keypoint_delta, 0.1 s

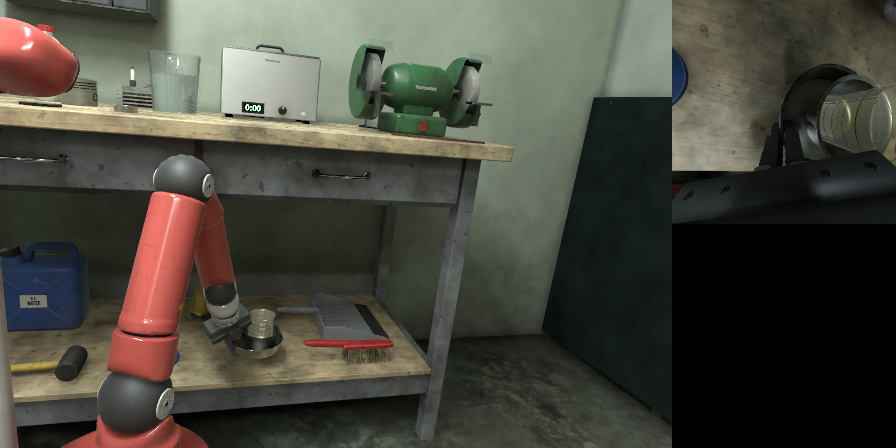R -221 642 1095, 7 90 43, 77 -32 55, 5. Camera 948, 2 25 97, 100 -9 0

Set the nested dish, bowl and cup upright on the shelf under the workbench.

R501509500504498504496501499
